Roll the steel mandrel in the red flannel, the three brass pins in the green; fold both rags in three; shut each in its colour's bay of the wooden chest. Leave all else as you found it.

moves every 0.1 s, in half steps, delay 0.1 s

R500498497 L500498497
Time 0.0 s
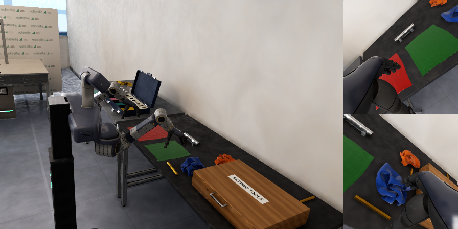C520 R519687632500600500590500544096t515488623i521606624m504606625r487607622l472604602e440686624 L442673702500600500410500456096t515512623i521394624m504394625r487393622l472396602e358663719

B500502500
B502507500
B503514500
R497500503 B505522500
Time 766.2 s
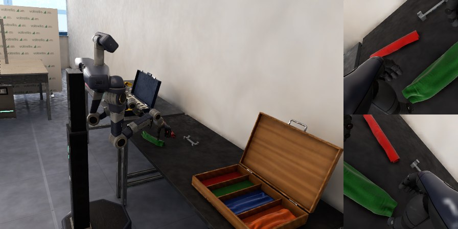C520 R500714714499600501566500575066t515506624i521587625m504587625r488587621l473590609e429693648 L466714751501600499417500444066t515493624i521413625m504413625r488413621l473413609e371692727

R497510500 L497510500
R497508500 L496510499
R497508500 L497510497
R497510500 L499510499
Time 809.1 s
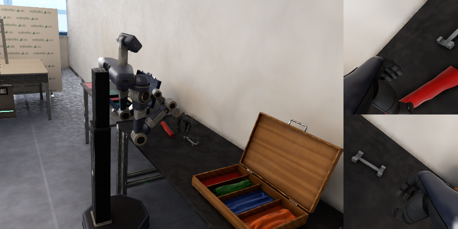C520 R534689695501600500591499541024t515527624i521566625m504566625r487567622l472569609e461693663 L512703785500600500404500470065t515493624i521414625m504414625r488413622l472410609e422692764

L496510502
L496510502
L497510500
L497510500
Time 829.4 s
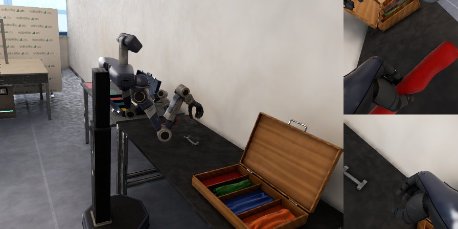C520 R551659688507600504582492557024t515527624i521566625m504566625r487567622l472569609e502680658 L510696734497600497432500573024t522480625i519440628m504443627r487444622l473451608e434689770

hold
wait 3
L496492502
R494498500
hold
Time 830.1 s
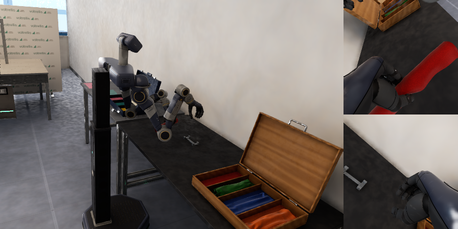C520 R551659688507600504582492557024t515527624i521566625m504566625r487567622l472569609e502680659 L510696734497600497432500573024t522480625i519440628m504443627r487444622l473451608e434689770

hold
hold
hold
hold
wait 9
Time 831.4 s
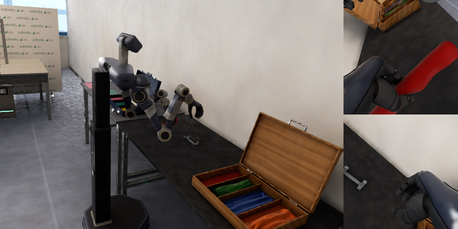C520 R551659688507600504582492557024t515527624i521566625m504566625r487567622l472569609e502680659 L510696734497600497432500573024t522480625i519440628m504442627r487444622l473451608e434689770

hold
hold
hold
hold
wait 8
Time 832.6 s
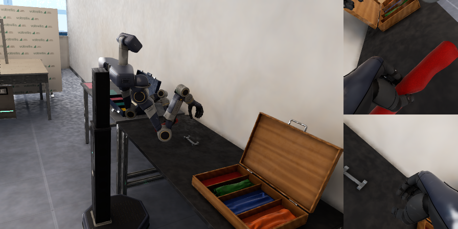C520 R551659688507600504582492557024t515527624i521566625m504566625r487567622l472569609e502680659 L510696734497600497432500573024t522480625i519440628m504442627r487444622l473451608e434689770

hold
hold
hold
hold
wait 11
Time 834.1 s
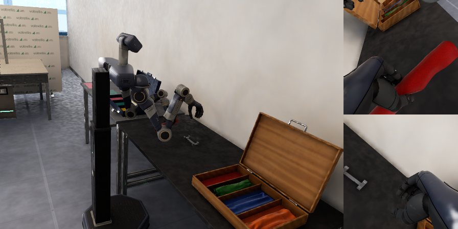C520 R551659688507600504582492557024t515527624i521566625m504566625r487567622l472569609e502680659 L510696734497600497432500573024t522480625i519440628m504442627r487444622l473451608e434689770

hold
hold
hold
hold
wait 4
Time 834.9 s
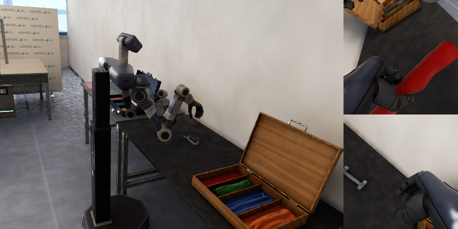C520 R551659688507600504582492557024t515527624i521566625m504566625r487567622l472569609e502680659 L510696734497600497432500573024t522480625i519440628m504442627r487444622l473451608e434689770

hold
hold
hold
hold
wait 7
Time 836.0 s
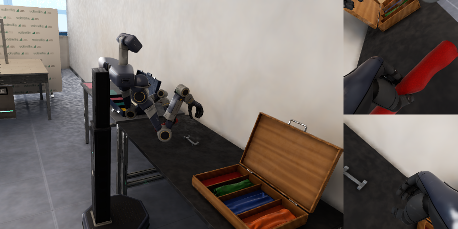C520 R551659688507600504582492557024t515527624i521566625m504566625r487567622l472569609e502680659 L510696734497600497432500573024t522480625i519440628m504442627r487445622l473451608e434689770

B504494496
B511481487
B517469479
B521462475
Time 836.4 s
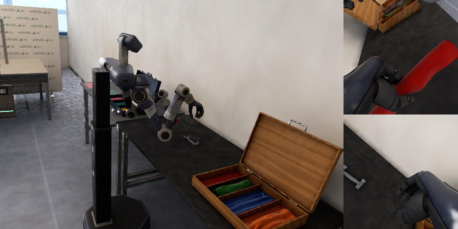C520 R554658683508600503583492555024t515527624i521566625m504566625r487567622l472569609e507680651 L514696730498600496433501575024t522480625i519440628m504443627r487445622l473451608e444689764

B521463476
R498500496501500499500 B516472481
B507486490
hold
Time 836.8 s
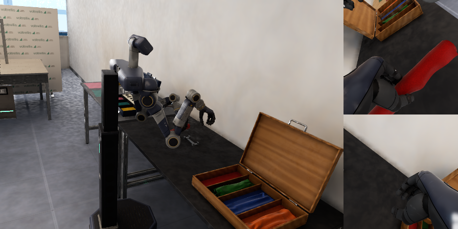C520 R569660662507600504587492549024t515527624i521566625m504566625r487567622l472569609e515680639 L531697711496600498438499579024t522480625i519440628m504442627r487444622l473451608e458689755

Li500528489m500515493
B500501500
B501498499
B502497498
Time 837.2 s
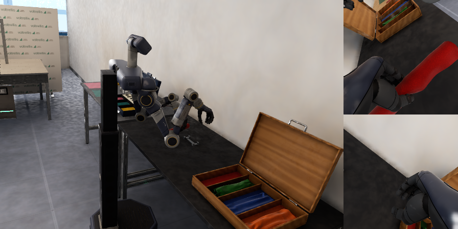C520 R565658664509600503587491549024t515527624i521566625m504566625r487567622l472569609e515681637 L529696713497600497438501579024t522480626i522440628m502443628r487444622l473451608e458689754

B503496498
B503496498
B502496497
B502496497
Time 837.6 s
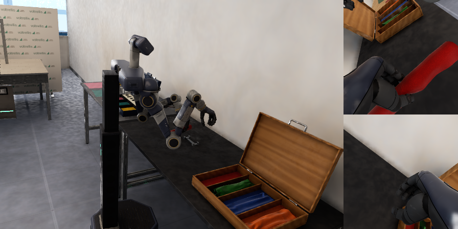C520 R569659660508600503587491548024t515527624i521566625m504566625r487567622l472569609e516681636 L532696710497600497439500579024t522480626i522439628m502443628r487444622l473451608e461689753

B503496497
B503495497
B503494496
B504493496
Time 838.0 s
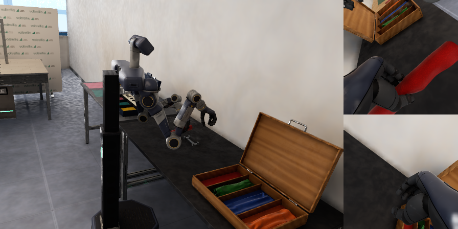C520 R570659658508600503588491547024t515527624i521566625m504566625r487567622l472569609e517681633 L534696708497600497440500580024t522480626i522440628m502443628r487444622l473451608e463689751

B504493495
B504493495
B504493495
B504493495
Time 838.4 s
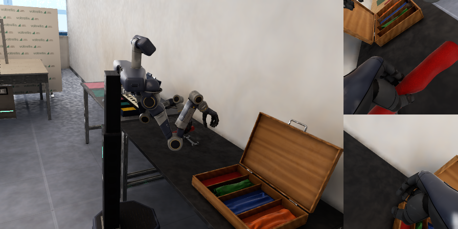C520 R572659653508600503588491546024t515527624i521566625m504566625r487567622l472569609e519681630 L537696704497600497441500581024t522480626i522440628m502443628r487444622l473451608e467689748

B504492495
R497498500 B505492494
B505492494
B505491494
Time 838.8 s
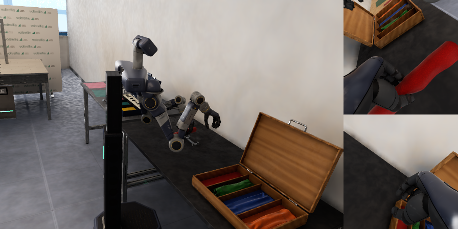C520 R574659649508600503589491544024t515527624i521566625m504566625r487567622l472569609e522681626 L540696699497600497442500582024t522480626i522439628m502443628r487444622l473451608e471689745

B505491494
B505491494
B505491494
B506491494
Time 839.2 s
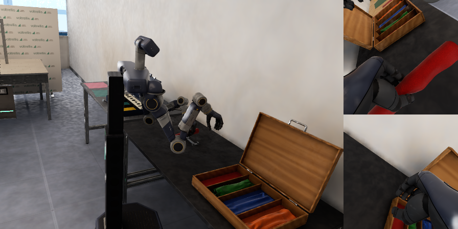C520 R577659643508600503590491543024t515527624i521566625m504566625r487567622l472569609e524681621 L544696695497600498444500583024t522480626i522439628m502443628r487444622l473451608e476689741

B506491494
B505490493
B505490493
B506491494
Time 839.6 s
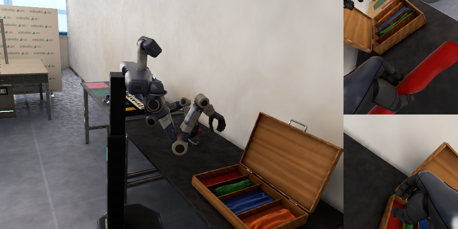C520 R580659637508600503591491541024t515527624i521566625m504566625r487567622l472569609e526681616 L548696689497600497446500584024t522480626i522439628m502443628r487444622l473451608e481689737

B506491494
B505491494
B505491494
B505491494
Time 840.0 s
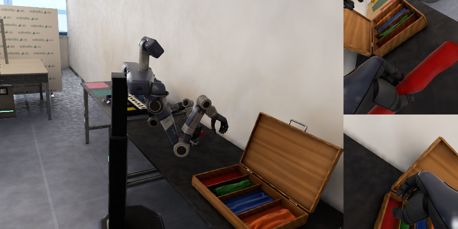C520 R583659631508600502592491539024t515527624i521566625m504566625r487567622l472569609e529681611 L552696684497600498447500585024t522480626i522439628m502443628r487444622l473451608e485689734

B505491494
B505491494
L497494500 B505492494
B504492494
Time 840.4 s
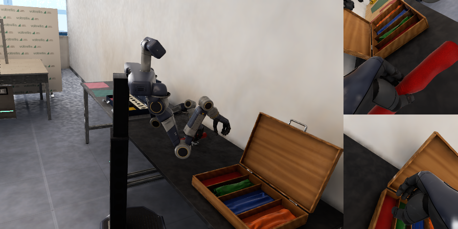C520 R585659626509600502592491538024t515527624i521566625m504566625r487567622l472569609e531681607 L555696679497600498449500586024t522480626i522439628m502443628r487444622l473451608e489689730

B504492495
B504492495
B504493495
B504494496
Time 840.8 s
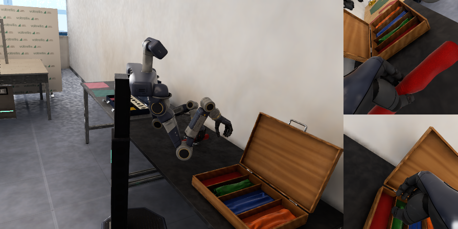C520 R587659621509600502593491536024t515527624i521566625m504566625r487567622l472569609e532681603 L557696674497600498450500587024t522480626i522439628m502443628r487444622l473451608e493689726

B504494496
B504494496
B503494496
B503495497
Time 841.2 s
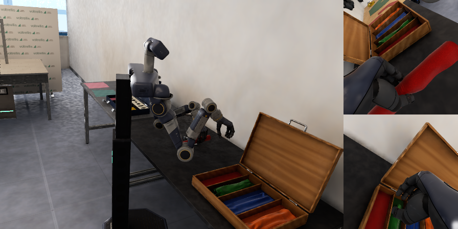C520 R589659617509600502593491535024t515527624i521566625m504566625r487567622l472569609e533681600 L560696671497600498451500587024t522480626i522439628m502443628r487444622l473451608e495689724

B503496497
B502496497
B502496497
B502497498
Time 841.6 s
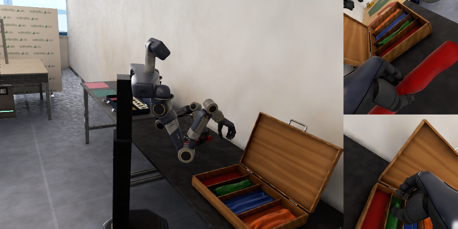C520 R590659614509600502594491534024t515527624i521566625m504566625r487567622l472569609e534681597 L561696668497600498452500588024t522480626i522439628m502443628r487444622l473451608e498689722

B501498499
B501498499
hold
hold
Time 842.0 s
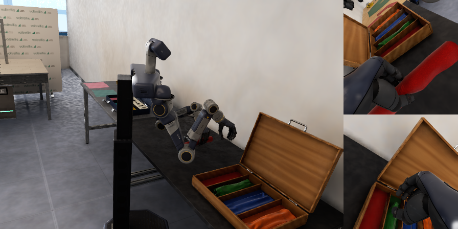C520 R590659612509600502594491534024t515527624i521566625m504566625r487567622l472569609e535681596 L562696667497600498452500588024t522480626i522439628m502443628r487444622l473451608e499689721

B501499499
B504493495
B510482488
B516470480
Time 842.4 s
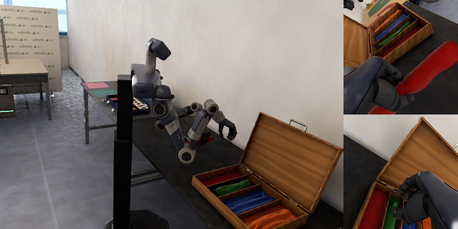C520 R591658610509600501594491533024t515527624i521566625m504566625r487567622l472569609e536681592 L563696665497600497453501588024t522480626i522440628m502443628r487444622l473451608e502689717

Lm503515493 B522460473
L503496487503500500500 B526453469
B528449466
B528448466
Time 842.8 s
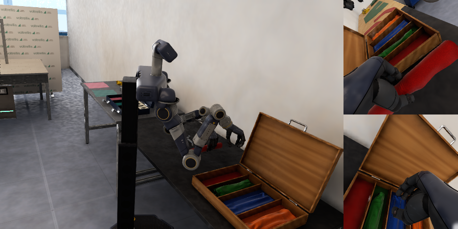C520 R600659582509600501597491524024t515527624i521566625m504566625r487567622l472569609e544681568 L577696639497600499461500592024t522480626i522440628m503443628r487444622l473451608e522689696

B526451467
B523458471
B518467477
B513478485
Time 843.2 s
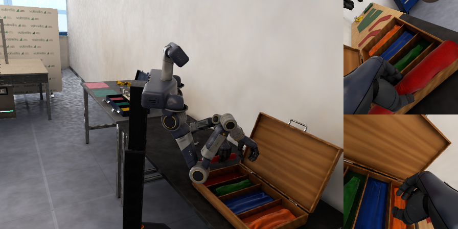C520 R606659550509600501598491515024t515527624i521566625m504566625r487567622l472569609e549681544 L589696609497600499470500595024t522480626i522440628m503443628r487444622l473451608e537689674

B506490493
L496492510
hold
Lt498455484
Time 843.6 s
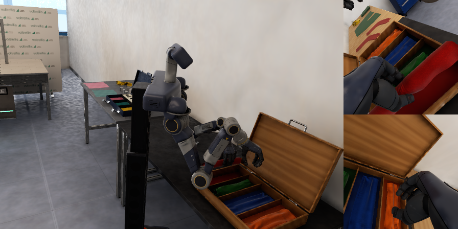C520 R607659545509600500599491513024t515527624i521566625m504566625r487567622l472569609e550680541 L591696604497600499472500596024t522480626i522440628m503443628r487444622l473451608e539689670

hold
Li497529489
hold
Lm502516492
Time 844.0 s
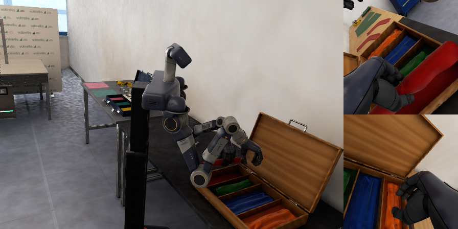C520 R607659545509600500599491513024t515527624i521566625m504566625r487567622l472569609e549681541 L591696604497600499472500596024t522480626i521439628m503443628r487444622l473451608e540689670

hold
Li499530488
hold
hold
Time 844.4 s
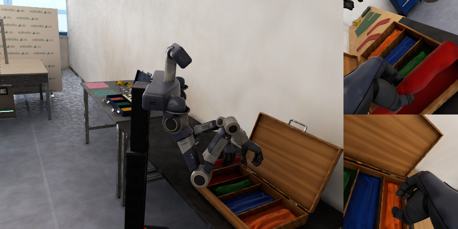C520 R607659545509600500599491513024t515527624i521566625m504566625r487567622l472569609e549681541 L591696604497600499472500596025t522481626i521440628m504443628r487444622l473451608e540689670

hold
hold
hold
hold
hold
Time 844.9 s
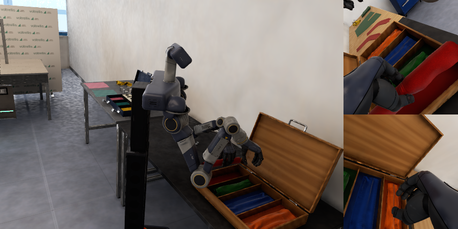C520 R607659545509600500599491513024t515527624i521566625m504566625r487567622l472569609e549681541 L591696604497600499472500596025t522481626i522440628m505443628r487444622l473451608e540689670

hold
hold
hold
hold
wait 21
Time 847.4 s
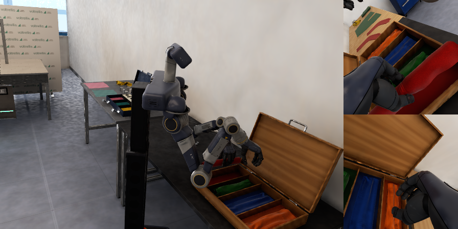C520 R607659545509600500599491513024t515527624i521566625m504566625r487567622l472569609e549681541 L591696604497600499472500596025t522481626i522440628m505443628r487444622l473451608e540689670

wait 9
L499500501
L501508501499500499500
L503516503497500497500
L504522504497500497500
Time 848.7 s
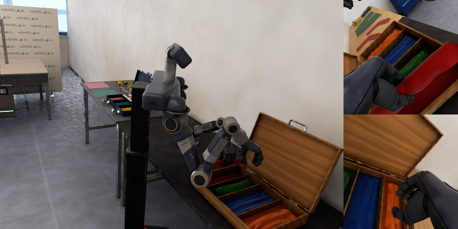C520 R607659545509600500599491513024t515527624i521566625m504566625r487567622l472569609e549681541 L592698604497600498472501596025t522481626i522440628m505443628r487444622l473451608e537690670

L504526504496498499500
L502526504496498499500
L499526501497500497500
L499526501497500497500
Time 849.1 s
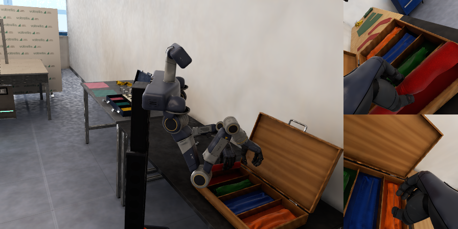C520 R607659545509600500599491513024t515527624i521566625m504566625r487567622l472569609e549681541 L593705605498600495471504596025t522481626i522440628m505443628r487444622l473451608e531691670

L499524501497500497500
L496526502497500497500
L496526502
L496524502499500499500
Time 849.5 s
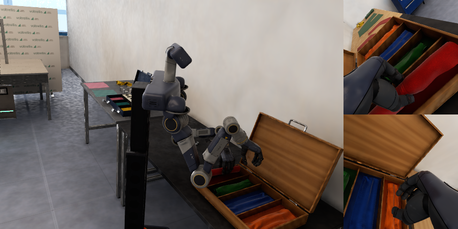C520 R607659545509600500599491513024t515527624i521566625m504566625r487567622l472569609e549681541 L593713605500600493471507595025t522481626i522440628m505443628r487444622l473451608e526692669

L499518501499500499500
L499510501499500499500
L497502500
hold
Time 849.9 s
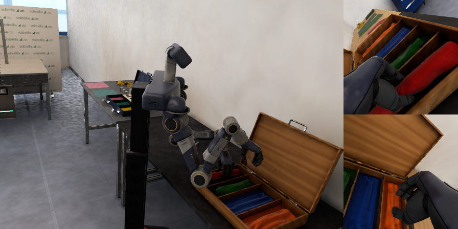C520 R607659545509600500599491513024t515527624i521566625m504566625r487567622l472569609e549681541 L593717605501600492471508595025t522481626i522440628m505443628r487444622l473451608e524693669

hold
hold
hold
hold
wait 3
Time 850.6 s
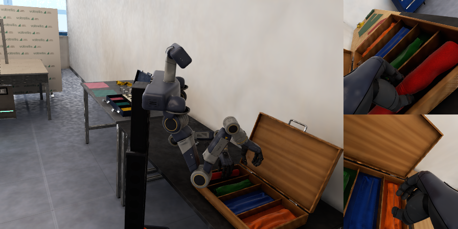C520 R607659545509600500599491513024t515527624i521566625m504566625r487567622l472569609e549681541 L593718604501600491471508595025t522481626i522440628m505443628r487444622l473451608e523693669

L499496501
L499500501
L497502503
L497500503
L499500501
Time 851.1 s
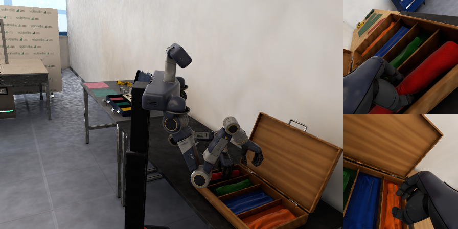C520 R607659545509600500599491513024t515527624i521566625m504566625r487567622l472569609e549681541 L593719605501600491471508595025t522481626i522440628m505443628r487444622l473451608e523693669

L499502501
L497502500
L497500500
L497500500500502500500
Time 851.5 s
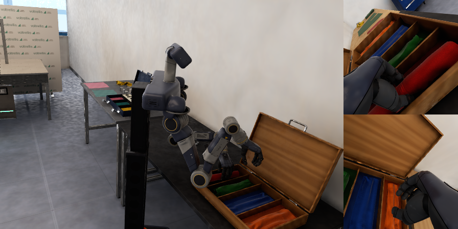C520 R607659545509600500599491513024t515527624i521566625m504566625r487567622l472569609e549681541 L593721605501600491471508595025t522481626i522440628m505443628r487444622l473451608e522693669

L499502501
L499502501
L499502501
L499502501
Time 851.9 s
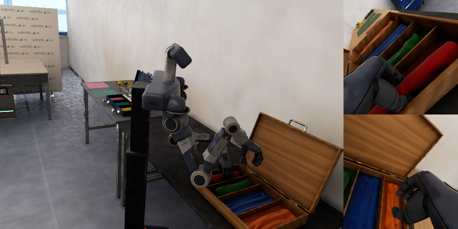C520 R607659545509600500599491513024t515527624i521566625m504566625r487567622l472569609e549681541 L593722605501600491472509596025t522481626i522440628m505443628r487444622l473451608e522693669

L496502502
L496500502
hold
hold
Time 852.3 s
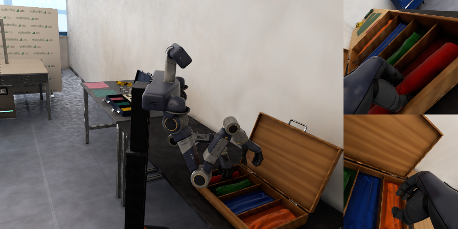C520 R607659545509600500599491513024t515527624i521566625m504566625r487567622l472569609e549681541 L593723604501600492472508596025t522481626i522440628m505443628r487444622l473451608e522693669

hold
hold
hold
hold
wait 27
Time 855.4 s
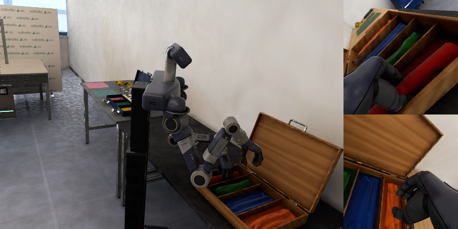C520 R607659545509600500599491513024t515527624i521566625m504566625r487567622l472569609e549681541 L593724604501600492472508596024t522481626i522440628m505443628r487444622l473451608e522693669

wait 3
Lt495471493i499512496m500500499r500493500l499495500
Lt490503499i500494501m500493500r501494499
Lt489506499i499494501r501493500l499495500
Lt490511498i499494500m500493499r500494500l499493500
